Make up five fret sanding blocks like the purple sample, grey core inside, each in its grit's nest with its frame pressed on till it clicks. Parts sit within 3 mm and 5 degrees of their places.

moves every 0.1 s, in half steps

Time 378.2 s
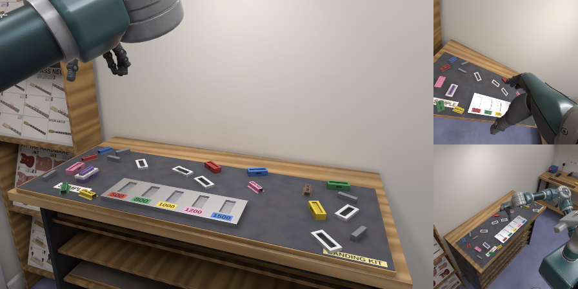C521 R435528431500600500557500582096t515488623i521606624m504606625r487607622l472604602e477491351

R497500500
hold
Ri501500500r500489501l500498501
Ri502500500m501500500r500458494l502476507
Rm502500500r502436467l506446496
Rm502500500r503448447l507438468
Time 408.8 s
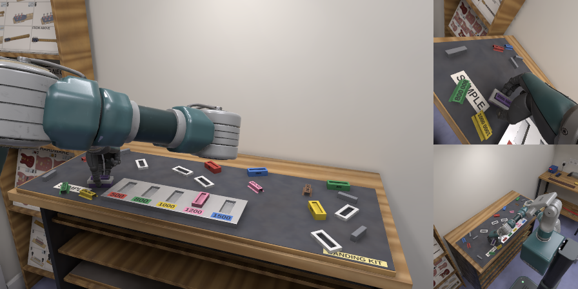C521 R422605452500600500495500600036t515521624i524571626m506572625r490540566l478539560e501552399

Ri500493500m500495500
Rt500504500i500493500m500495500
Rt500499500i500498499m500495500
Rm500495500
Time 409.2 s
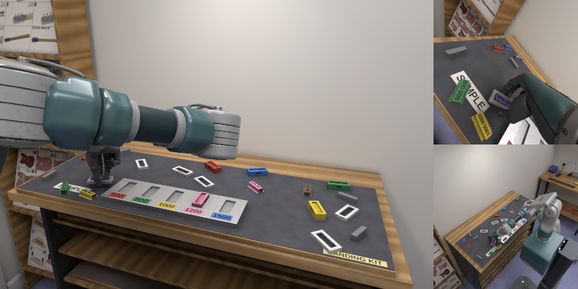C521 R422604452500600500495500600029t515522625i524565626m506566626r490540566l478539560e501552399

Rt501503499i500496499m500499499
Rt501510498i500494499m500499499r500500499l501501499
Rt501513498i499493499m500498499r500500497l501501497
Rm500497499
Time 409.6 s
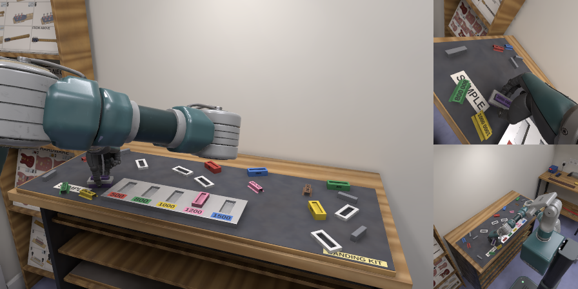C521 R422605452500600500495500600027t515523624i524564626m506566625r490540565l479539559e501552399

Rt501510498i499493498r500500497l501500497
Rm500496498r500500497l501500498
Rl501500498
Rr500500497l500500498
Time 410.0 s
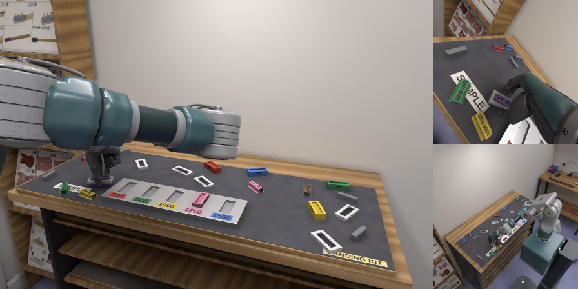C521 R422605452500600500495500600027t514522624i524564626m507565625r490540561l479540555e501552399

hold
R497492500m500497499r500501497l500500498
R497484500500498500500
R493482503500488500500t502510498r500501498l500501498
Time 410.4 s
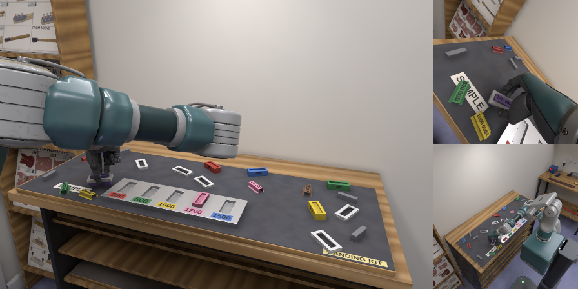C521 R422603452500600500493500600027t514522624i524564626m507565625r490541558l479540553e501551400

R485488507500474500500
R479492512500458500500e510474500
R476496514500448500500r500501499l500501499e508470501
R475496517500444500500e505472503
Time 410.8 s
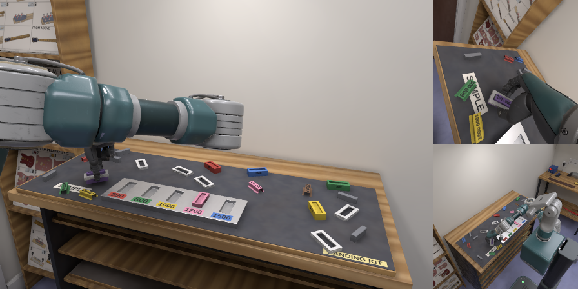C521 R417601455500600500463500593027t515522624i524564626m507565625r490541557l478541552e503547400

R474498516500444500500e502470509
R473500514500444500500r499501499
R474500516500444500500
R474498516500444500500
